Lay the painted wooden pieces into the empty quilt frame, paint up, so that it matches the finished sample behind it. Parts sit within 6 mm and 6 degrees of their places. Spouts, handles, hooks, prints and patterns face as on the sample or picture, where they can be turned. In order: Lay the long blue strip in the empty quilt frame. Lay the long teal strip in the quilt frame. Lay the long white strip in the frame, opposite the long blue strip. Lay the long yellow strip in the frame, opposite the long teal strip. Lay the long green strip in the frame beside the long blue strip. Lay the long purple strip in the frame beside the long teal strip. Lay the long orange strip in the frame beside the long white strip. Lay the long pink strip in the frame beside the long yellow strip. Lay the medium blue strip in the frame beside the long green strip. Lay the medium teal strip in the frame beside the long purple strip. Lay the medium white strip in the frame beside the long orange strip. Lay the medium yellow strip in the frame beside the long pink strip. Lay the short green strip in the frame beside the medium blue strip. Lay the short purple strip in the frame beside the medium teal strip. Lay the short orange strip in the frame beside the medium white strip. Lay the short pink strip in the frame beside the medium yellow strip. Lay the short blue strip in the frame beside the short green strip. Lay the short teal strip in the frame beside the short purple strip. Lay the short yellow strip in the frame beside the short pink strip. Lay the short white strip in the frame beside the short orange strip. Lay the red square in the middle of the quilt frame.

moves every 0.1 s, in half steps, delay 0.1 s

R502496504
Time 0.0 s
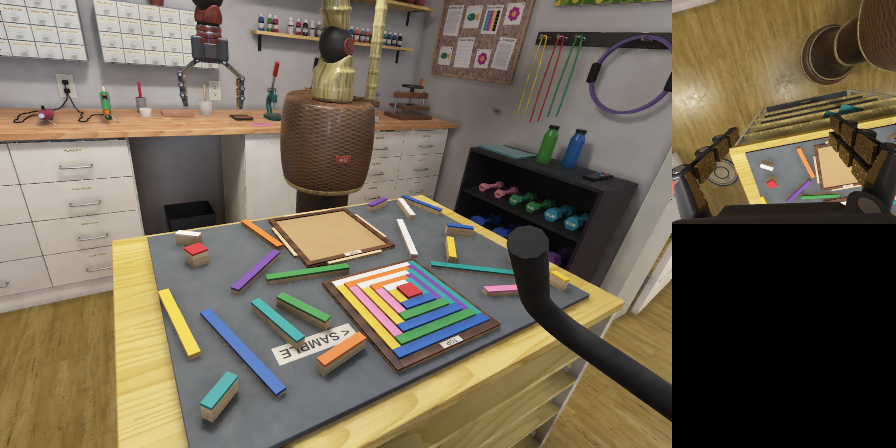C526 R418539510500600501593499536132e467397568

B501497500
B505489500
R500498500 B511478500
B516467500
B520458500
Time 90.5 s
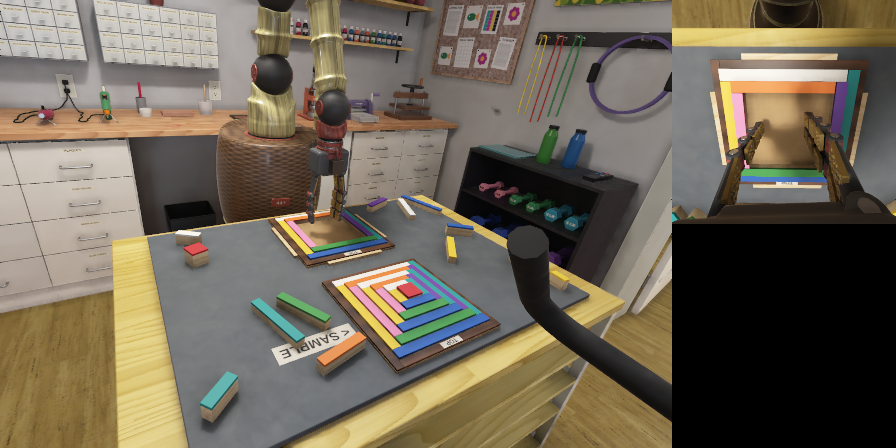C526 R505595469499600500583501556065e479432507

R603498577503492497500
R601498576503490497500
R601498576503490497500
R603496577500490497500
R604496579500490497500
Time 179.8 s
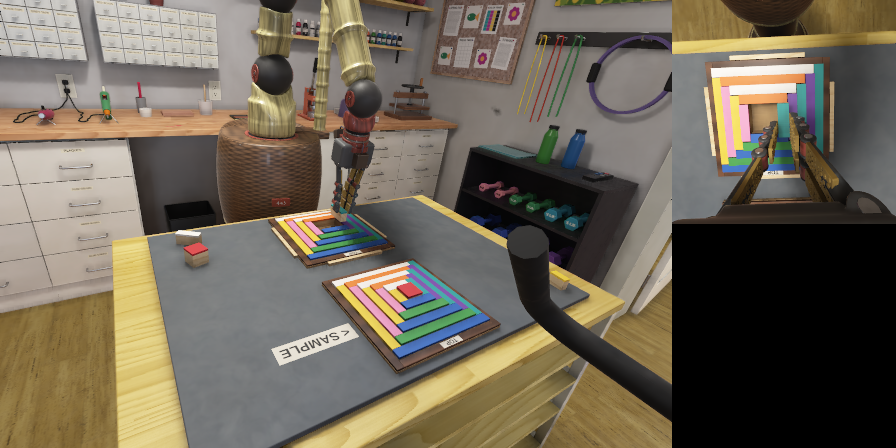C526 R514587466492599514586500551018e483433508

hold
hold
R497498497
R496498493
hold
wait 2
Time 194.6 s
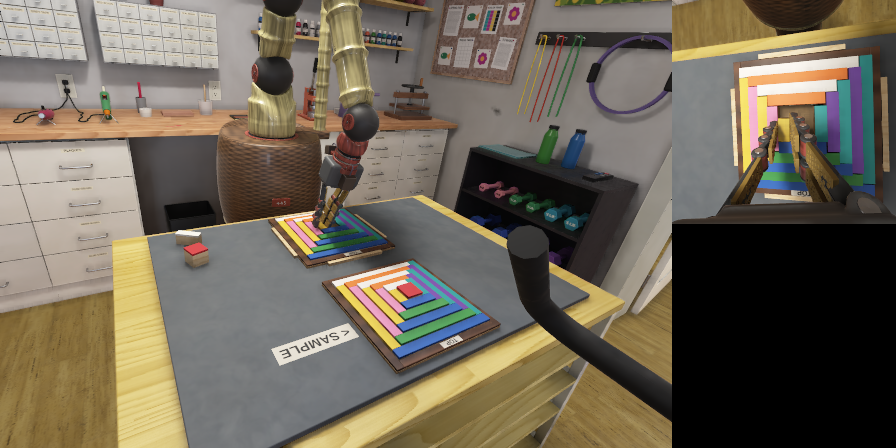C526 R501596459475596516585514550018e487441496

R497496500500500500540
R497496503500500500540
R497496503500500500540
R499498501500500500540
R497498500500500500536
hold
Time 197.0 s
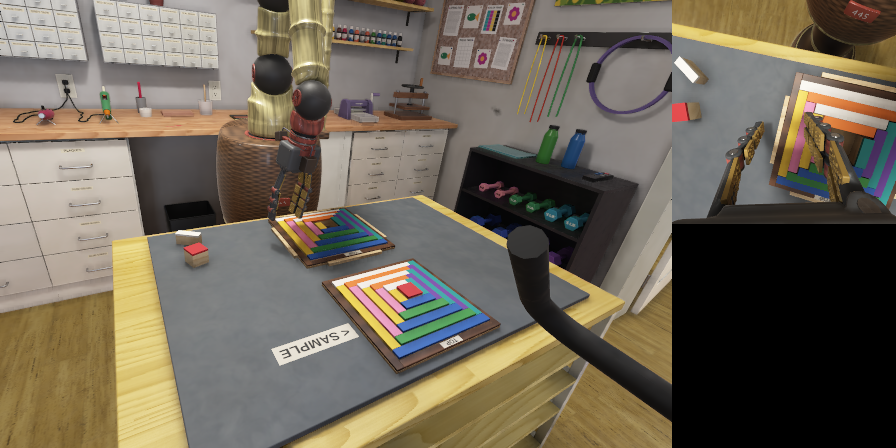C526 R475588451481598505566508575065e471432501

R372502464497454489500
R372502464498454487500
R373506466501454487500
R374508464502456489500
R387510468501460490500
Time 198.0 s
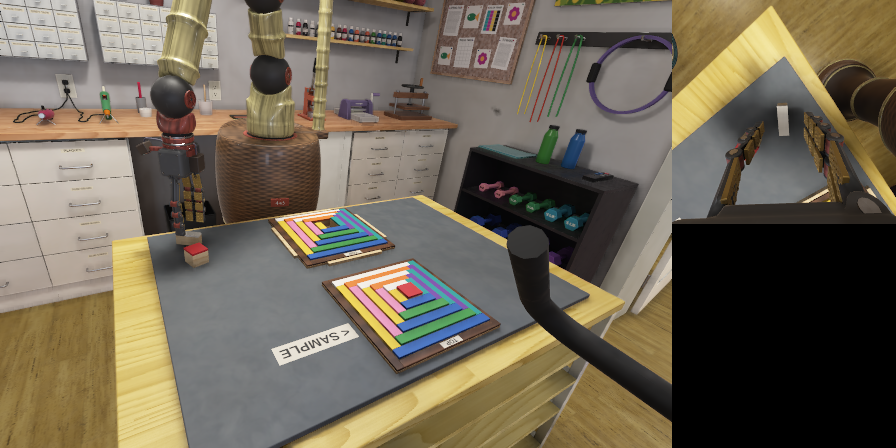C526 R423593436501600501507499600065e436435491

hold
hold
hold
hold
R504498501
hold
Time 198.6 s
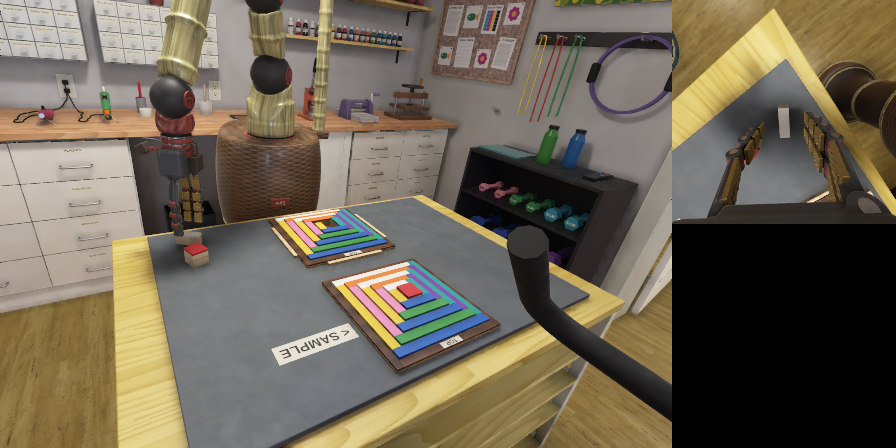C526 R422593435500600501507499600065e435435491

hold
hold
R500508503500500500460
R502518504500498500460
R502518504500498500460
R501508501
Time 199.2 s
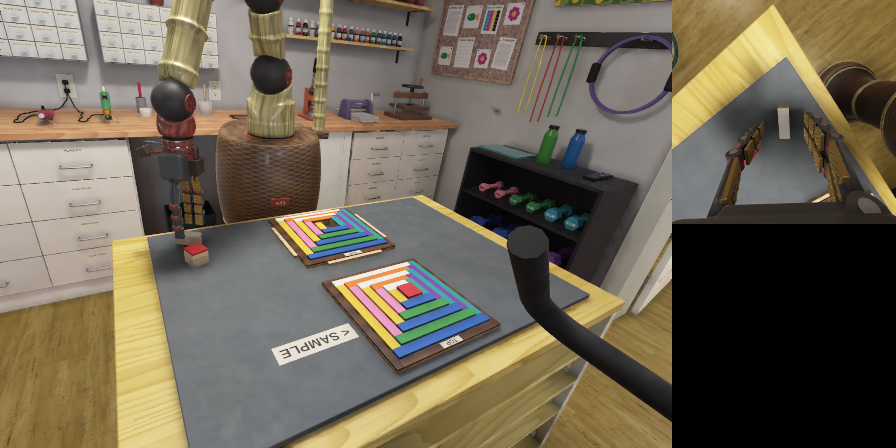C526 R423596436500600501506499600065e435437489

hold
R502498504500500500460
R502498504500500500460
R500498503500500500467
hold
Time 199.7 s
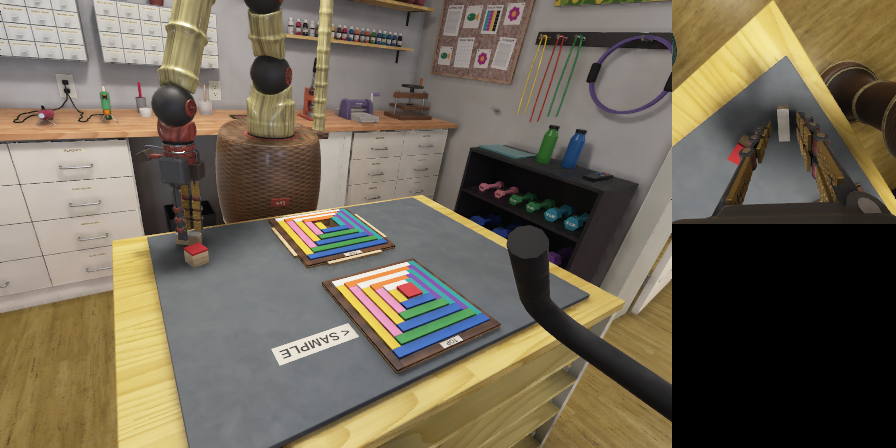C526 R423597436500600501506499600037e435438489

R501496501
hold
hold
R500496503499500501494
hold
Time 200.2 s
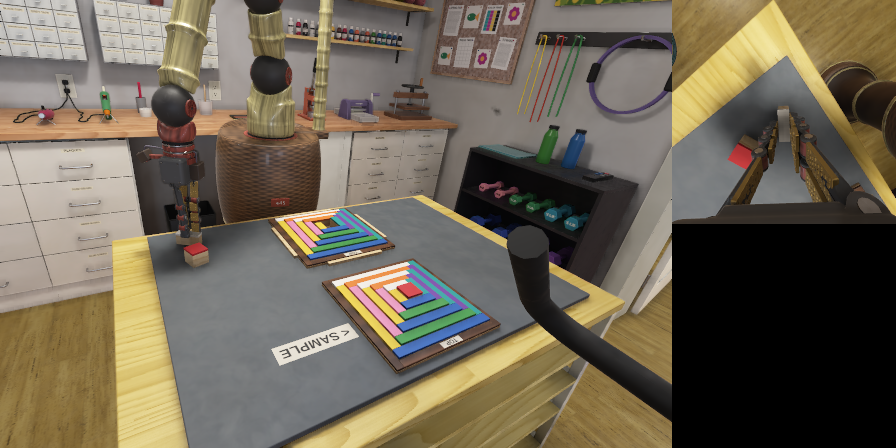C526 R423597436500600501506499600018e435438489

hold
R504488504
R509478505500498500500
R523462511500494500500
R543450518500492500500
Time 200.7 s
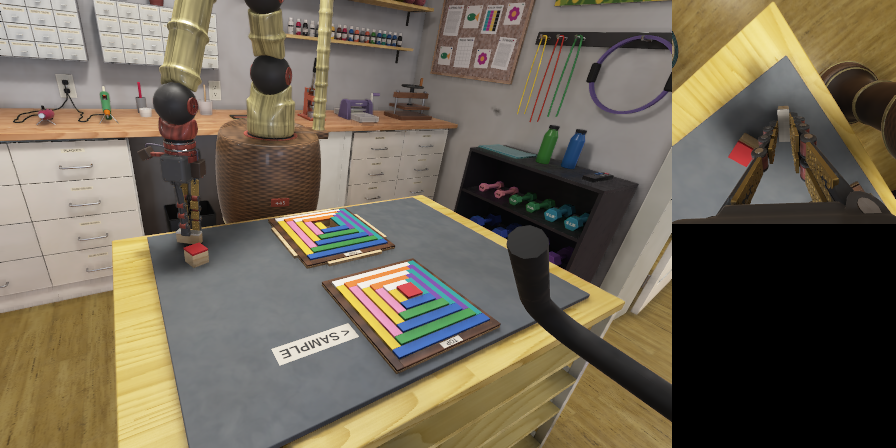C526 R423595436500600501505499600018e436436490

R570456530500486500500
R595470540501480499500
R613486546501476499500
R622494549501474499500
R626498550500472497500
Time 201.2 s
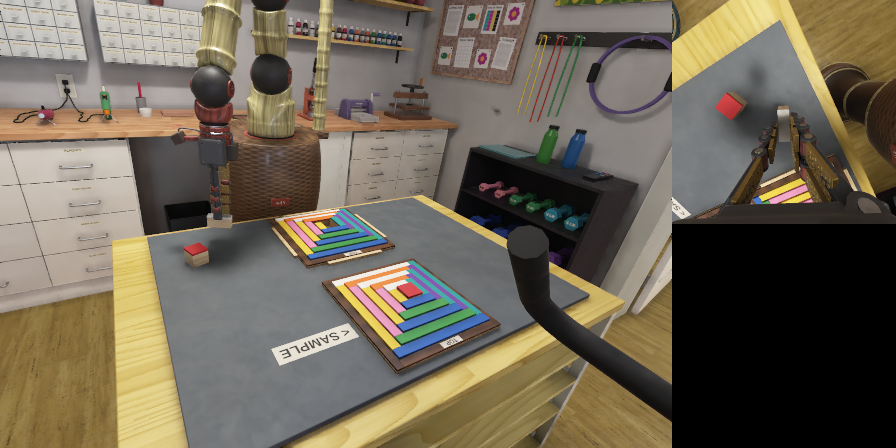C526 R443587444499600500491500600018e447428499

R628498551500472497500
R626498553500474497500
R626498553501474496500
R625498551503474497500
R620498547503474497500
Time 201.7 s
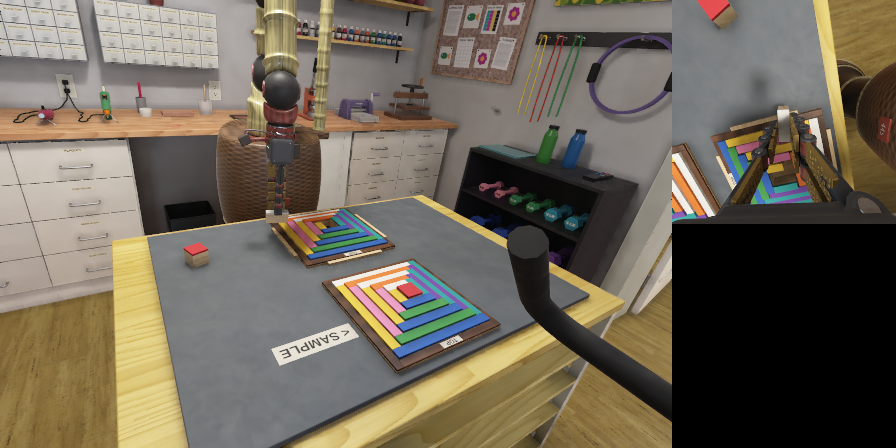C526 R476587457499600500467500594018e463426507

R603498542501478496500
R580498534501482496500
R550496522500488497500
R529496513500494497500
R511498505
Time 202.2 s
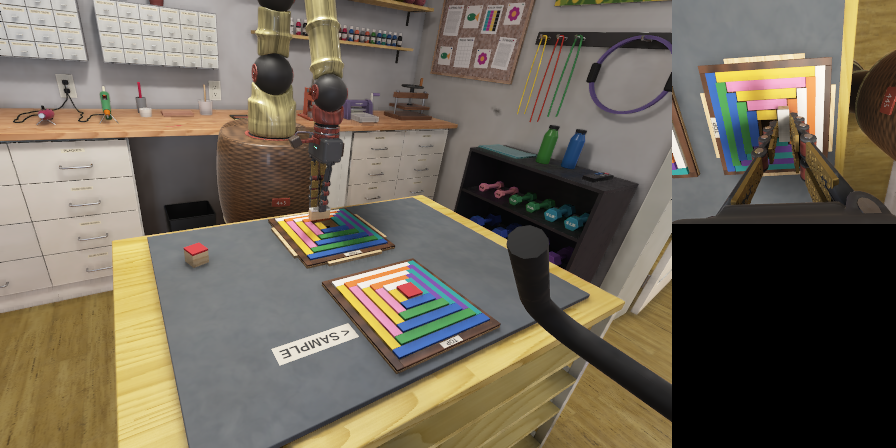C526 R500587466499600500450499587018e475426511

R503498500501498499500
hold
hold
hold
hold
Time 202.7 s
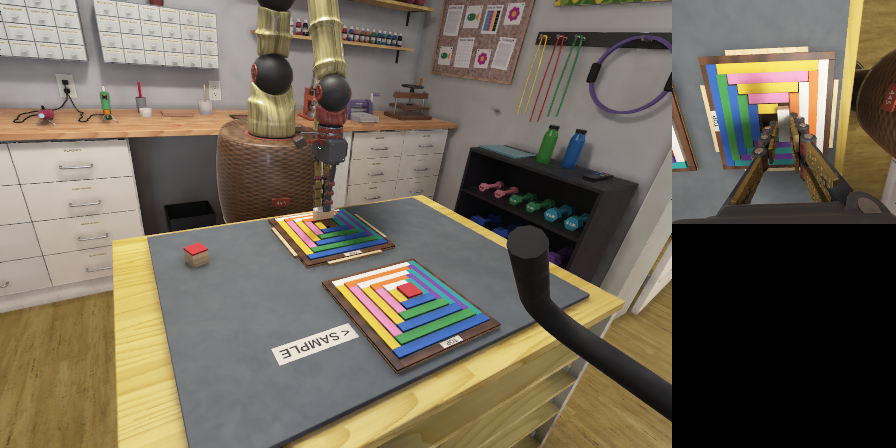C526 R502587467500600501449499586018e476426511

R496496502
R493496502
hold
hold
R499498501
hold
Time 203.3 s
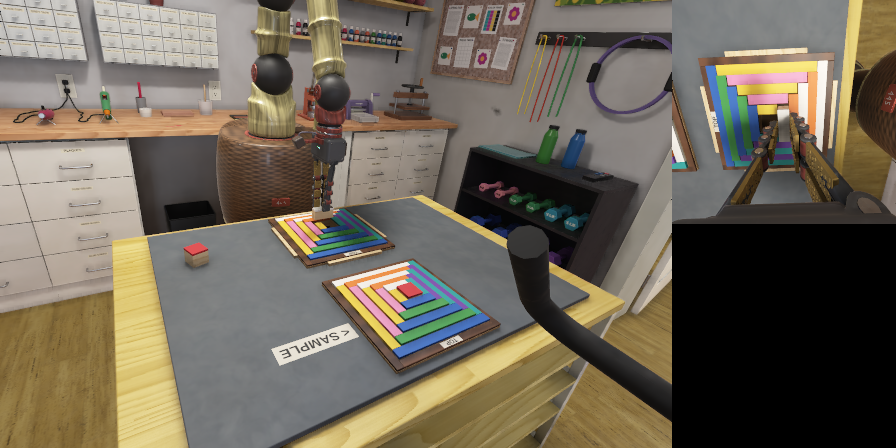C526 R501587467500600501449499586018e475426511

R499500501
R497504500
R497506500
R497508500
R496508502
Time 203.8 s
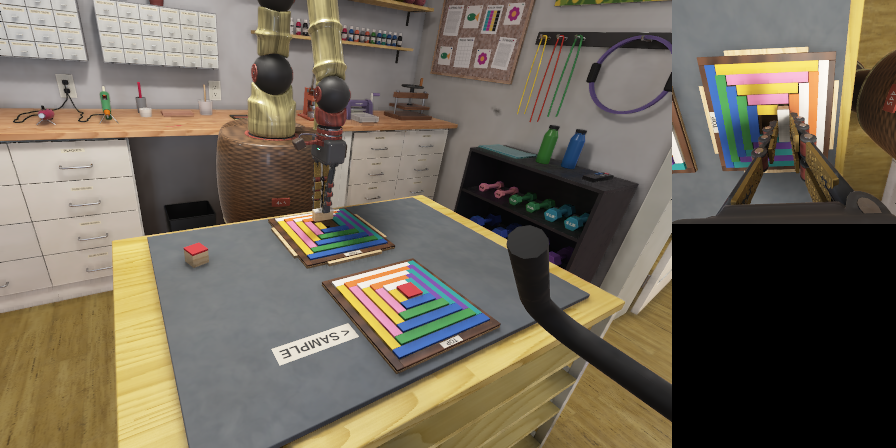C526 R502588467500600501449499586018e476427511

R497510503
R497510503
R499508501
R497508500
R497508500
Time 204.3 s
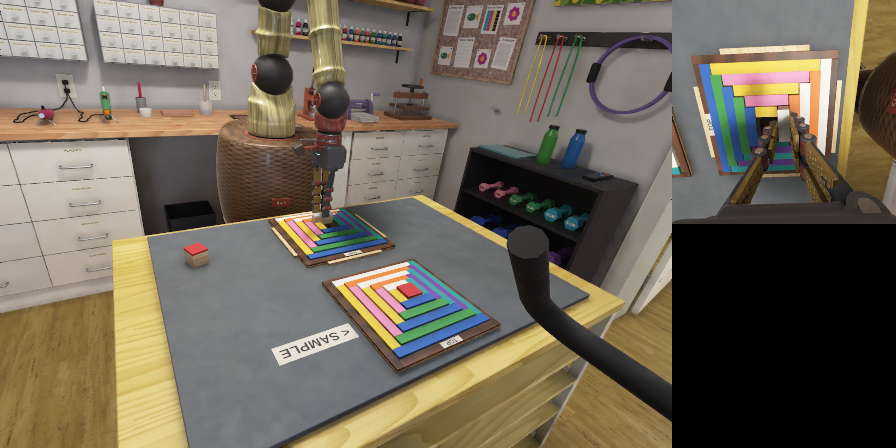C526 R502591467500600501449499586018e477428508

R496508502
R497508503
R497510503
R497508503
R496506504
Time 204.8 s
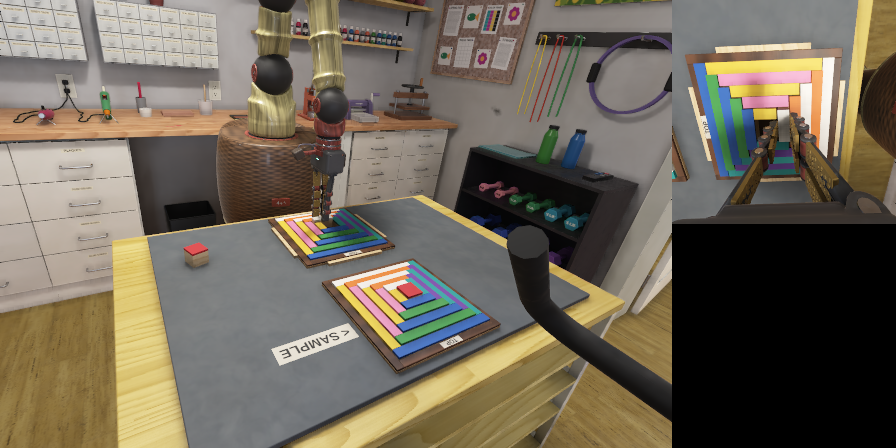C526 R501594467500600501449499586018e478430506

R496502504
R497502503
hold
hold
R497498500500500500535
R499496501
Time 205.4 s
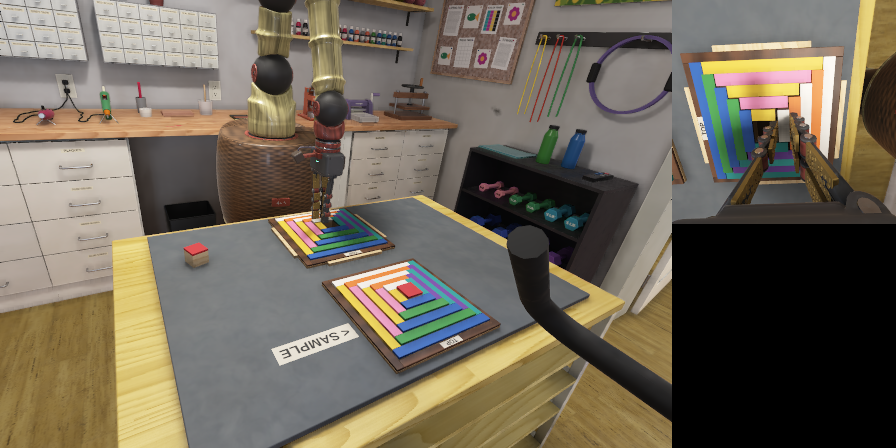C526 R501596467500600501449499586018e479431506

hold
hold
R496496502
R496494502
R497490500
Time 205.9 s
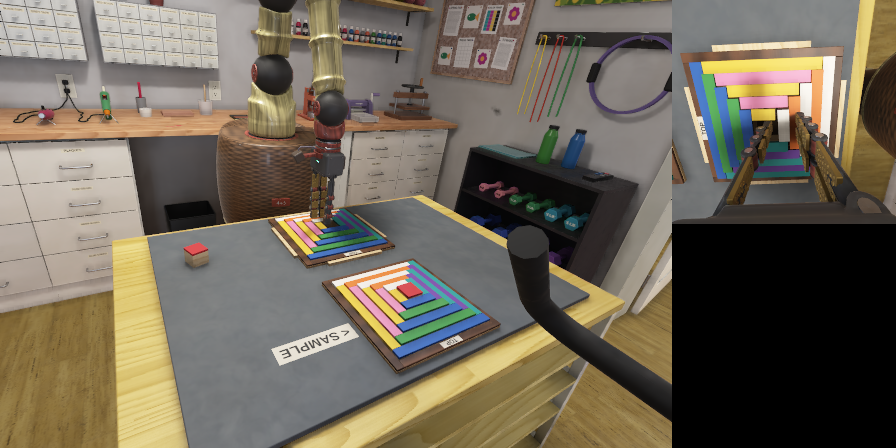C526 R501596467500600501449499586042e479431506

R497486500
R491478497500504500500
R481474491500508500500
R464476477499518499500
R445482462500526500500
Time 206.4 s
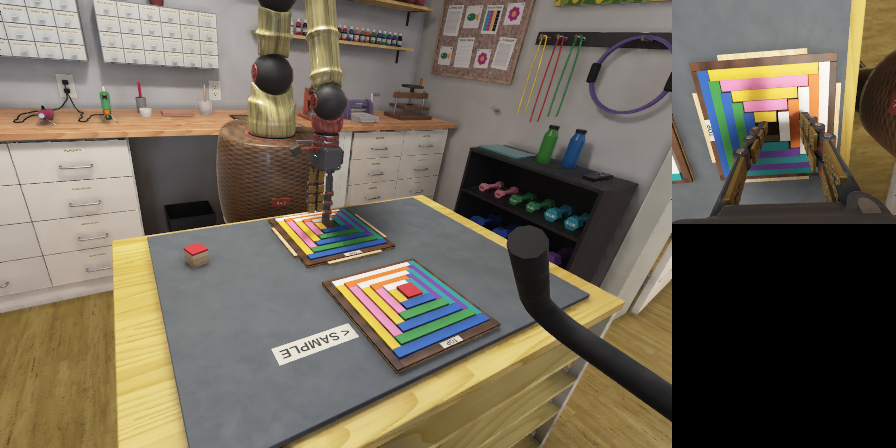C526 R499591466500600500453499588053e476429508

R426490447500536500500
R412496433500546500500
R400498428499552501500
R397498425500552503500
R394498425499554501500
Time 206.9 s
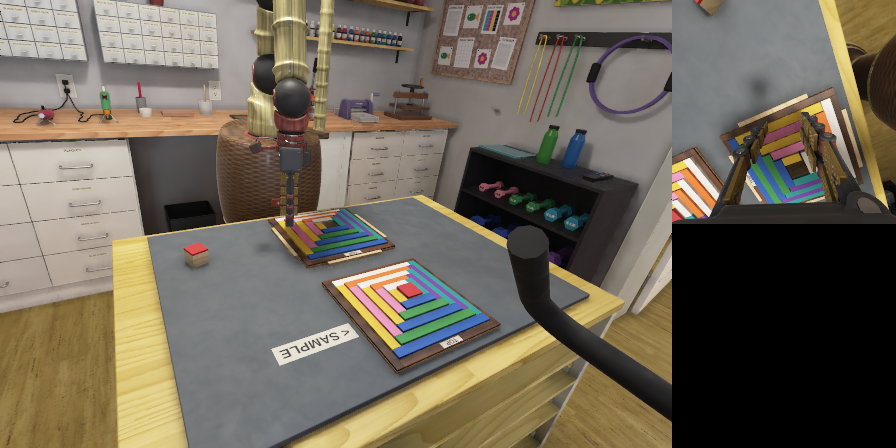C526 R478590450501600501489499599053e466429501

R396498424499554501500
R396498424499554501500
R397498425500554503500
R399498427500552503500
R405500432497548503500
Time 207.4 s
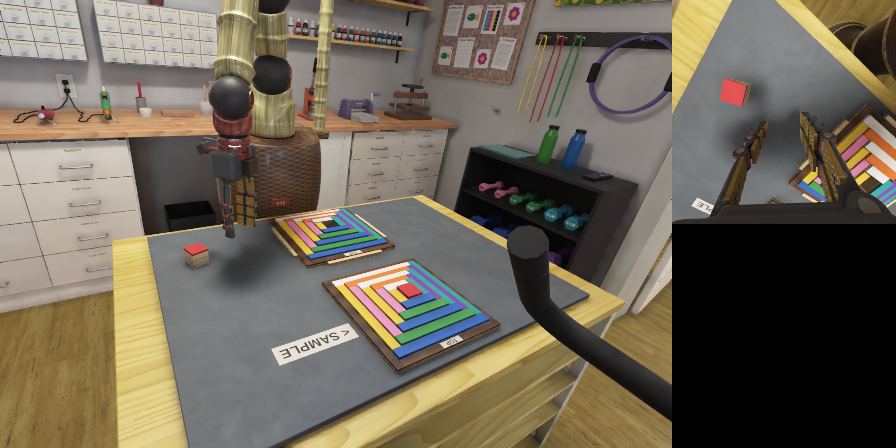C526 R451590430501600501537498593053e452434491

R419502443497542503500
R438500455499534501500
R459498470499522501500
R480498484499512501500
R493498496
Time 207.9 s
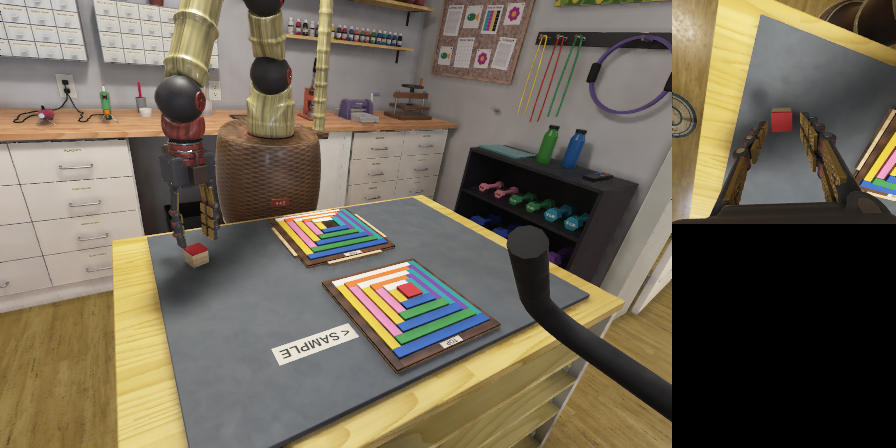C526 R434591417501600501563499577053e442440483

hold
R500496503499500501500
hold
hold
R501498501
hold
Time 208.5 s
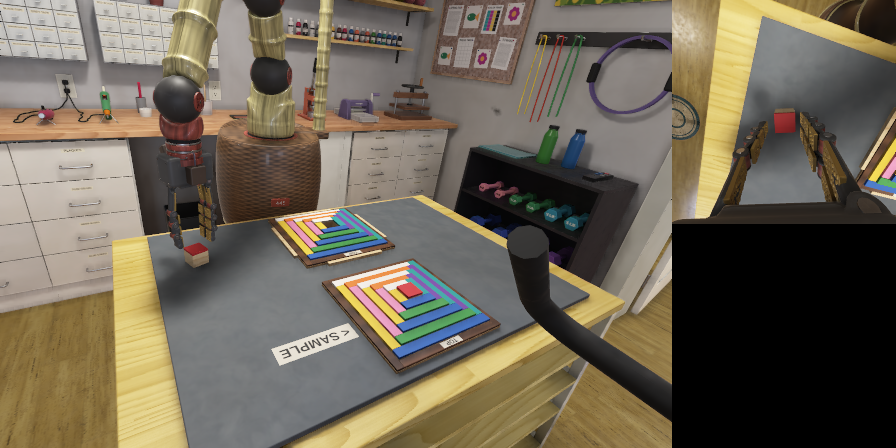C526 R434591416501600500564499577053e441440483

R503496503
R506496503
hold
hold
hold
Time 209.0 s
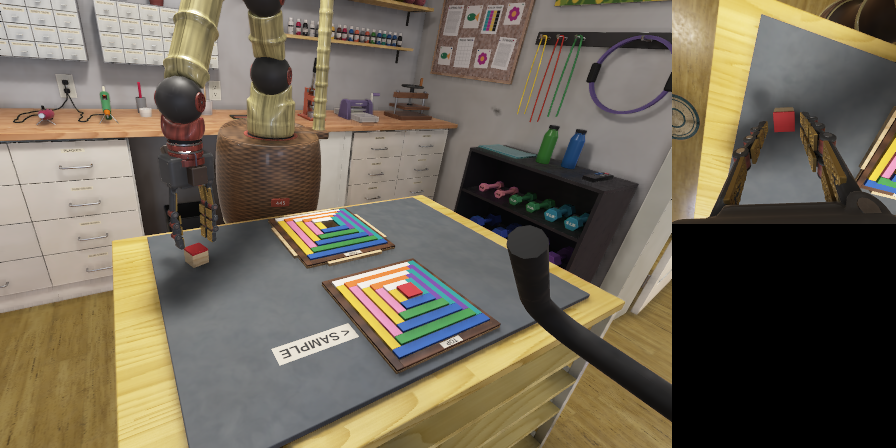C526 R434591416500600500564499577053e442440483

R500510503
R500522503
R503522503
R501510501
R502502504
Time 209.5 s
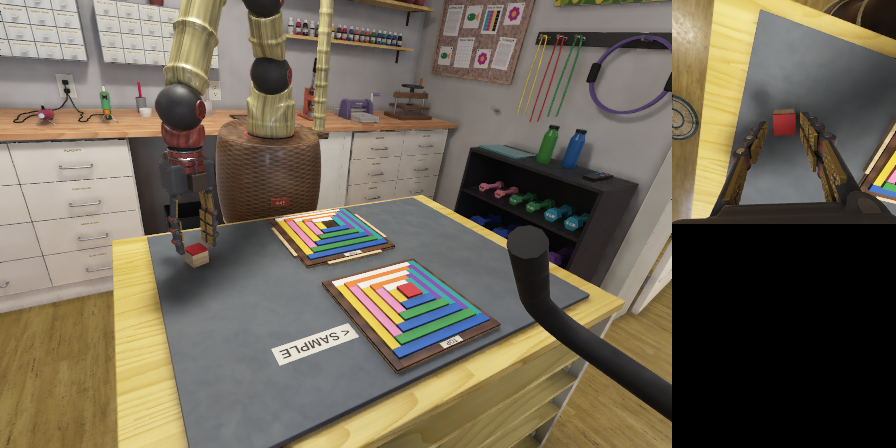C526 R434595416500600500564499577053e442442481

hold
hold
hold
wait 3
R500494503
hold
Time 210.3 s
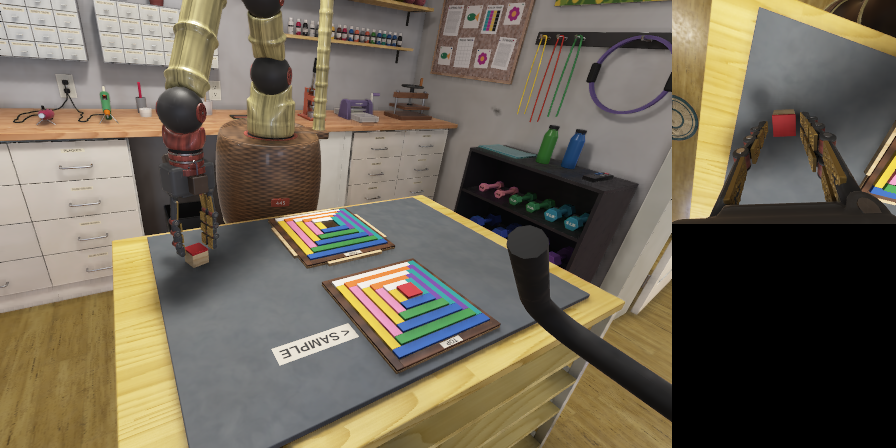C526 R434596416500600500564499577053e442443480

hold
R502498504
hold
R502496504500500500479
R500496503
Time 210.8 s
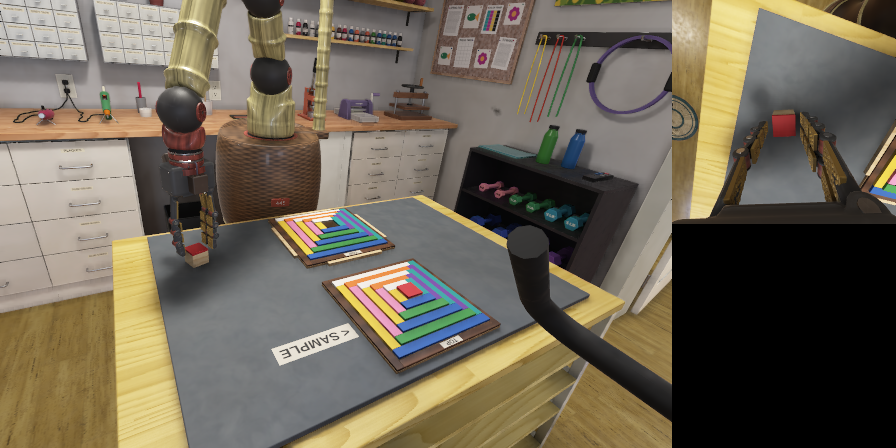C526 R434596417500600500564499577053e442443480

hold
hold
hold
hold
hold
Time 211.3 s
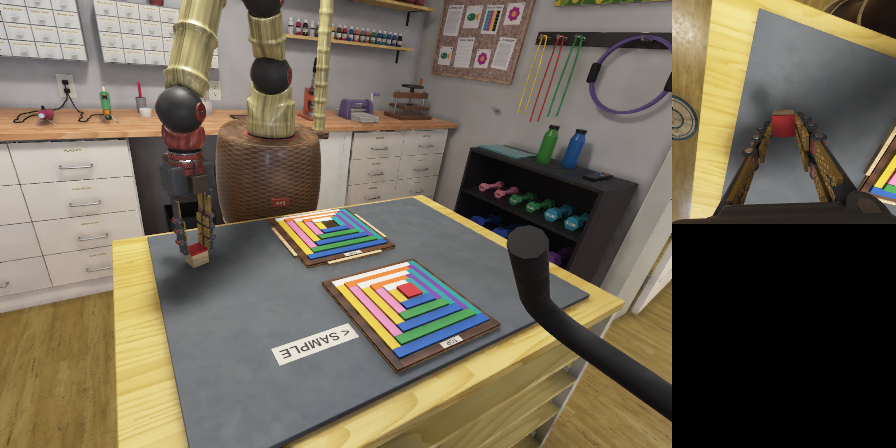C526 R434596417501600501564499577037e441443481

hold
R503490503500500500494
R504480504
R514462511500502500500
R529442522500504500500
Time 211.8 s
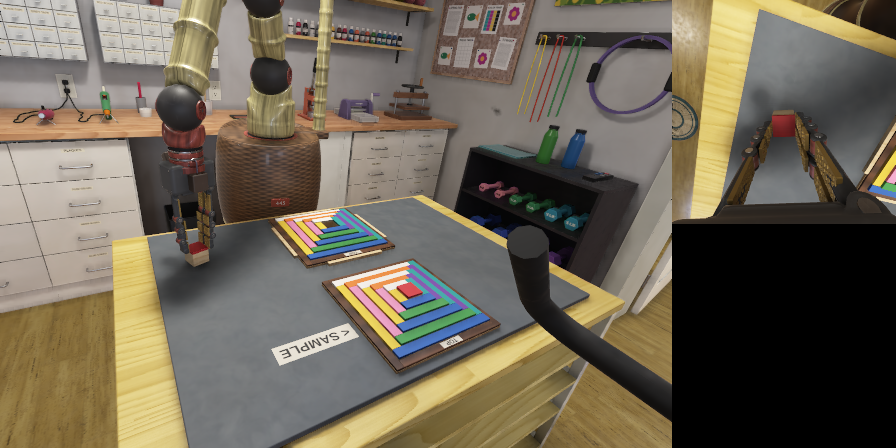C526 R434594417501600501564499577036e442442481

R553436534499506501500
R579452550500510500500
R598474562500512500500
R610488567501514499500
R614496571501516499500
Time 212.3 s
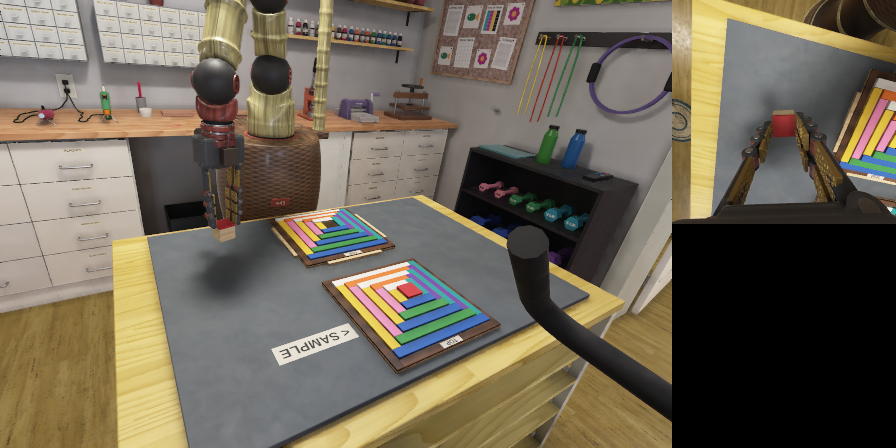C526 R450583427499600499570501572036e451431493

R617498574501516499500
R617498574501516499500
R617498574501516496500
R615500573501516496500
R613504573501514496500
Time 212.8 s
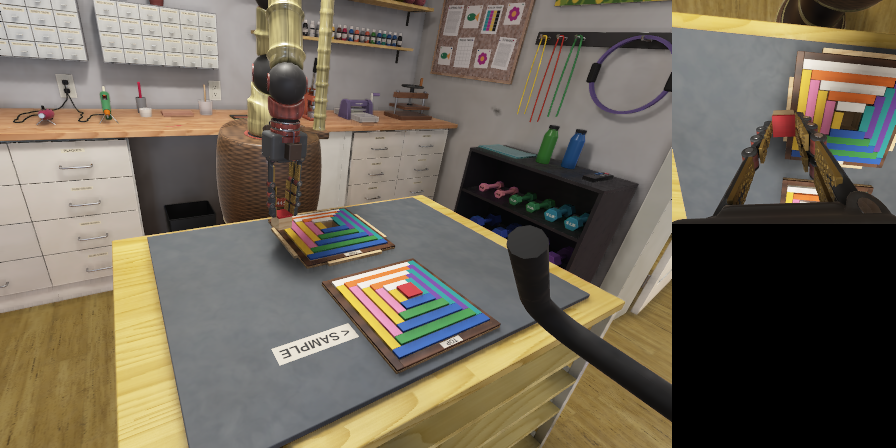C526 R480582445499600499579501561036e465426504

R603508566503514497500
R585510555503512497500
R562510539500508497500
R538506524500504497500
R517502514
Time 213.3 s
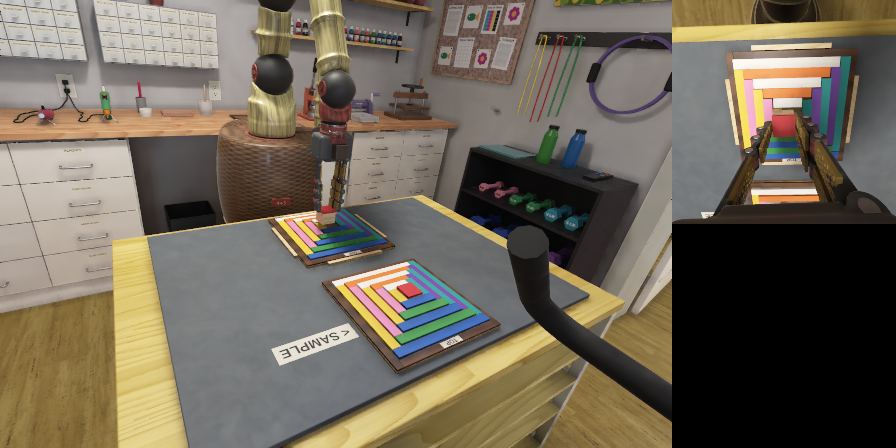C526 R505585461499600500586501552036e476426510

R506498505501502499500
hold
hold
hold
hold
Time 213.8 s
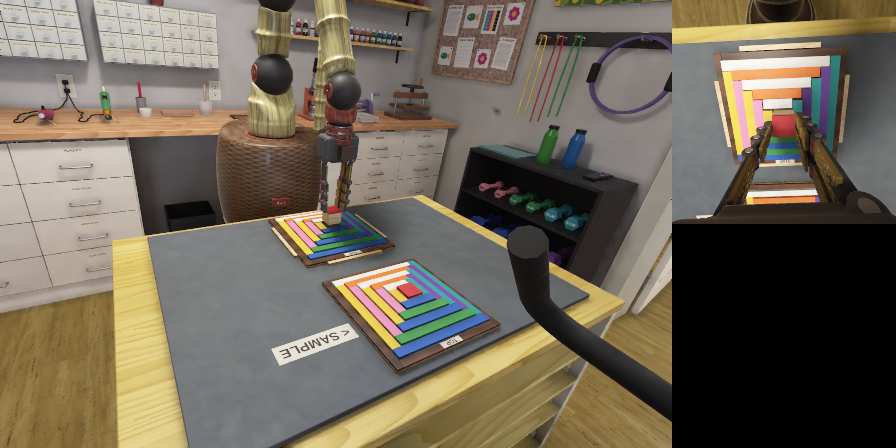C526 R508585462500600500586500551036e478427510

R497496500
R494496500
hold
R494498500
R497498500
hold
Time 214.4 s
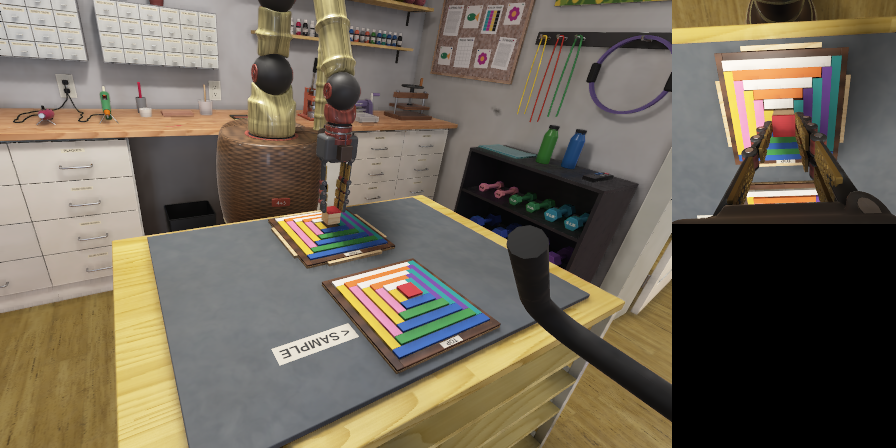C526 R507585462500600500586500551036e478427510

hold
R497500500
R497506500
R497508500
R497508500
R497508503
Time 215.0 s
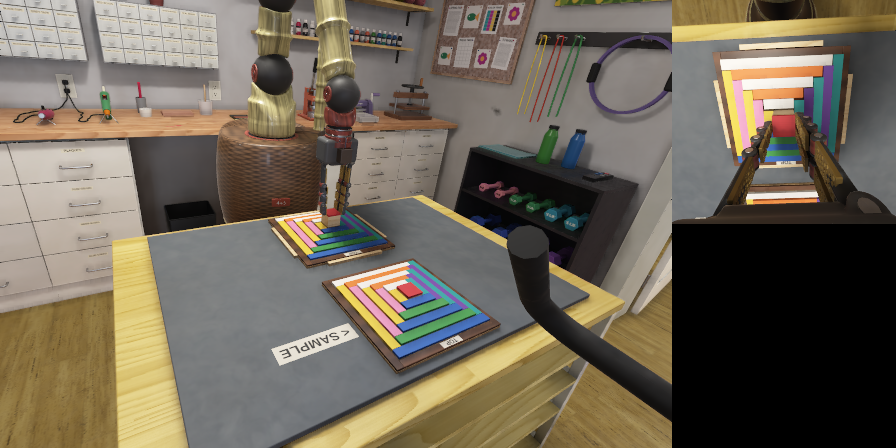C526 R507587462500600500586500551036e478428509

R497510503
R497510503
R496508502
R497508500
R499508501
